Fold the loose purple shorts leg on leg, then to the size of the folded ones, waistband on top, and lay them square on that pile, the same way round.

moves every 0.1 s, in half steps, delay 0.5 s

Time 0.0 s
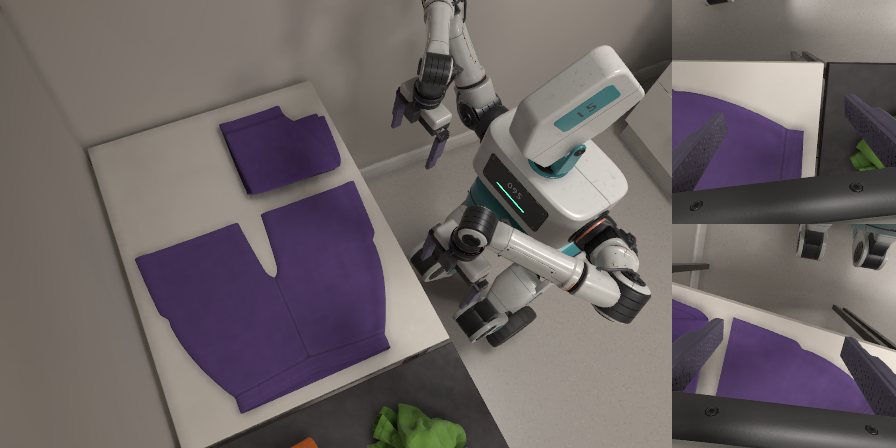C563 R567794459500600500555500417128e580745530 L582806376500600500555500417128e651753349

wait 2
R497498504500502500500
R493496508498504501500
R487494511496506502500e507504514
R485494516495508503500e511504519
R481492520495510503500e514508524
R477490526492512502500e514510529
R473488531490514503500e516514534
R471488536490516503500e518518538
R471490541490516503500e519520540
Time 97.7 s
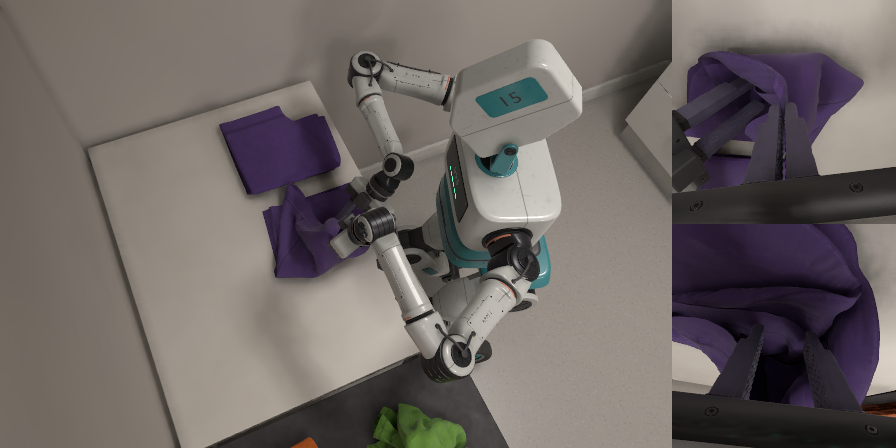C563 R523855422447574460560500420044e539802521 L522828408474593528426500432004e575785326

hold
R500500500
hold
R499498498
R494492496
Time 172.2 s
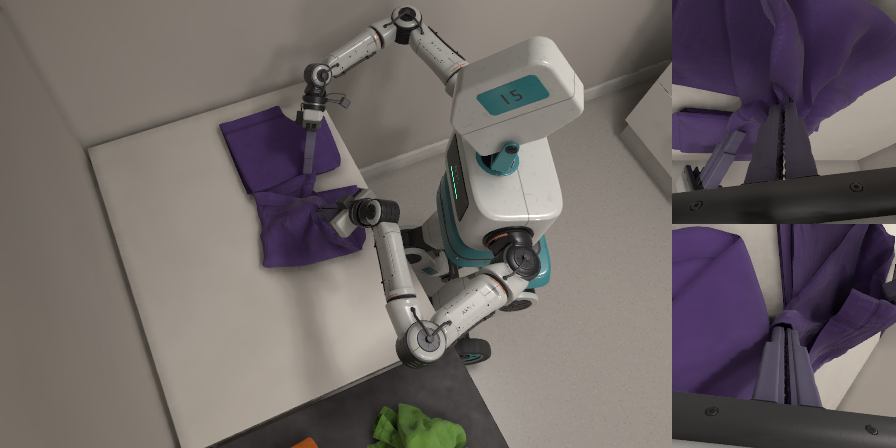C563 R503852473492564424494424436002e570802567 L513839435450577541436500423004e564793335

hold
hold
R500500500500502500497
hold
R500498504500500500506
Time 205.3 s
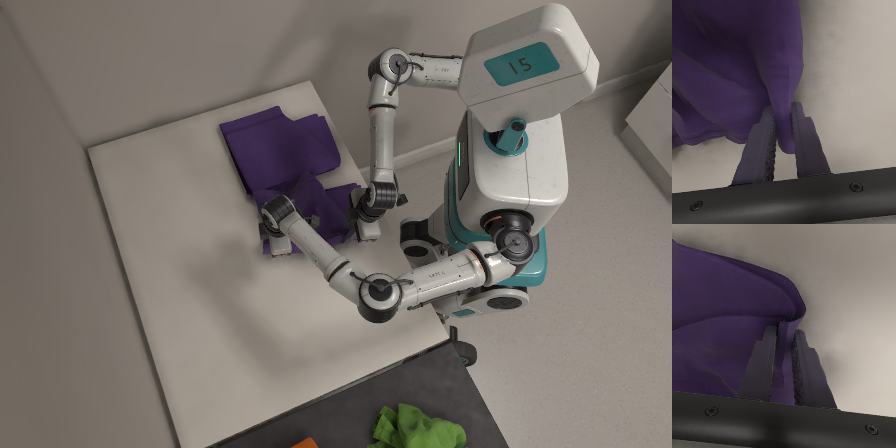C563 R530858427476597507520512403013e550765492 L484859418494599511520512403015e542787358

R500502500500500500497
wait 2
R501496502502500499500 L499496503502500499500
R499492503 L499490503504500500500
R499486503504500500500 L499484503505500502500
R499482503505500502500 L501482502507498501500
R501478502505500502500 L501478502507498501505
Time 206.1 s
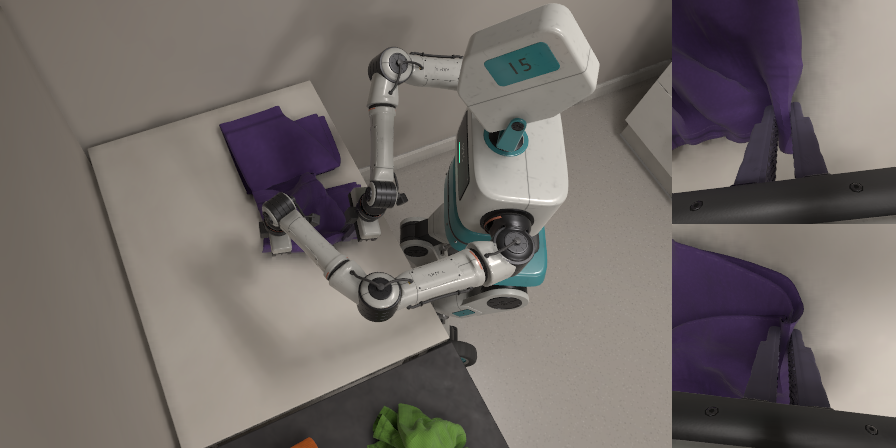C563 R530858428475597507520512403010e550765493 L484858418494599511520512403014e542787358

R501476502507500501500 L499476503510500502505
R499474503508500503500 L497474504510500502500
R499474503508500503500 L499474503510500502500
R500474504507500501500 L500472504508500503500
R499476503507500501500 L499474503508500503500
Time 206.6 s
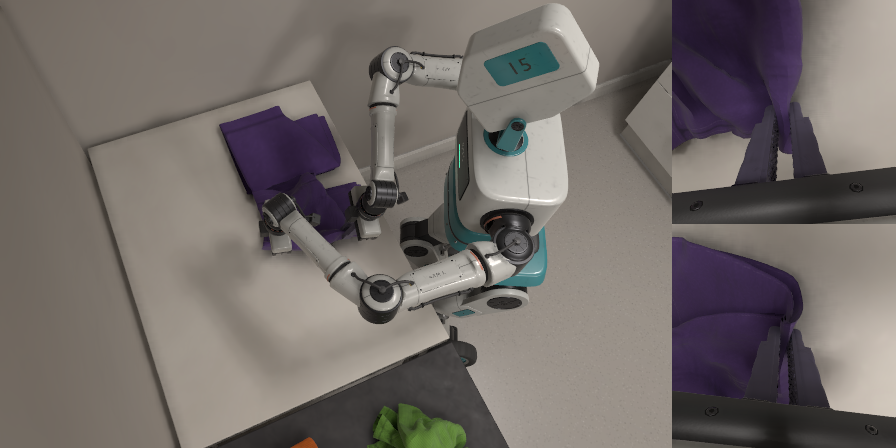C563 R530855428475596510520516403009e551763491 L484855418493599516521517404013e543786355

R499478503507500501500 L499478503507500501500e505490491
R499480503507500501500 L499480503507500501500e505492491
R499484503505500502500 L499482503507500501500e505496491
R499488503 L501488502e504500494
R500494500503500501500 L500494500503500501500e501498497
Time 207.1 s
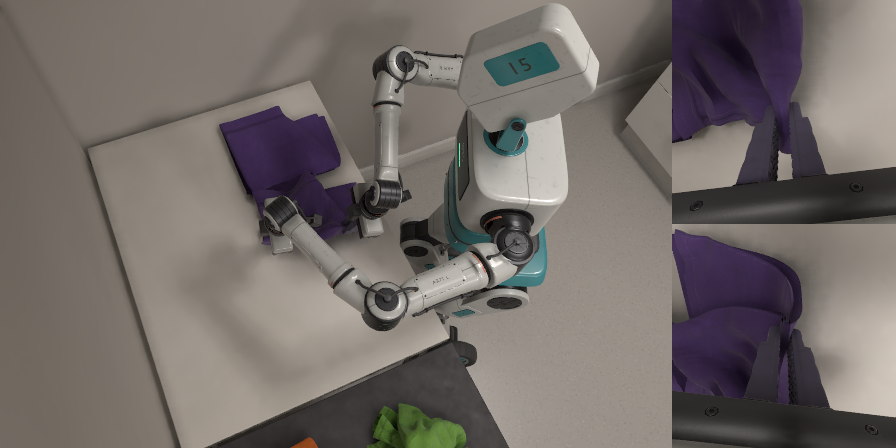C563 R530848429474595517520523405009e553759488 L484848419491597524520525405012e545785351

hold
L500498500500500500505
hold
hold
hold
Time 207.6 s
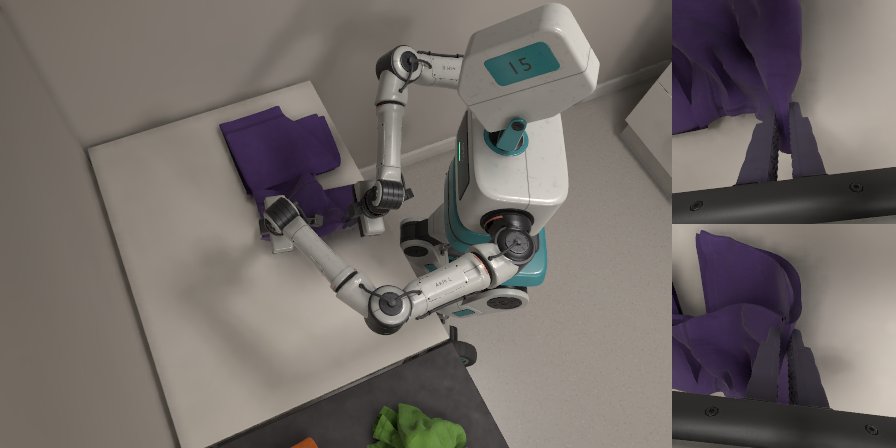C563 R530843430473594521520527406009e554758487 L484843420490595529520530407012e546784350

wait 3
R499490503 L501492502503500501500
R498482505 L499484503505500502500
R499476507503498501500 L498476505507500501500
R501472506 L499472507507498501500
R500468509503498501500 L499468507507498501500
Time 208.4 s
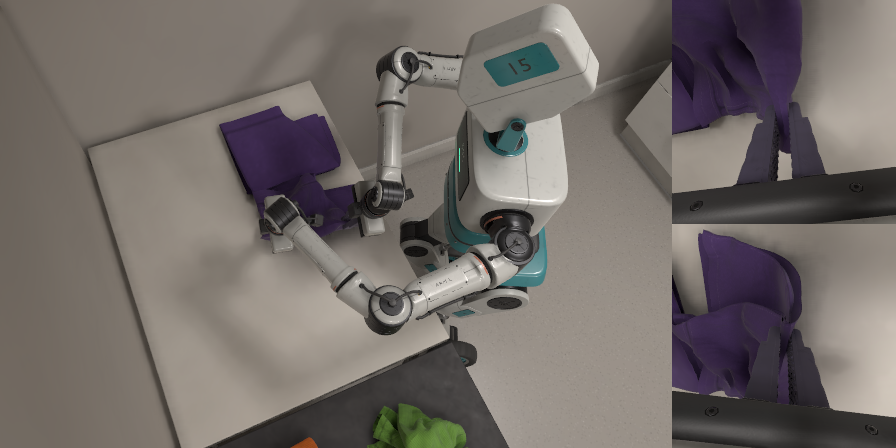C563 R530843430472594522520528406009e554758486 L484843420490595529520531407011e546783350

R497464512504498500500 L499464507510498502500
R497462512504498500500 L497462508511498504500
R498460514504498500500 L497460512512498503500
R497458517504498500500 L498456514512498503500
R496456520505498502500 L496454515512498503500
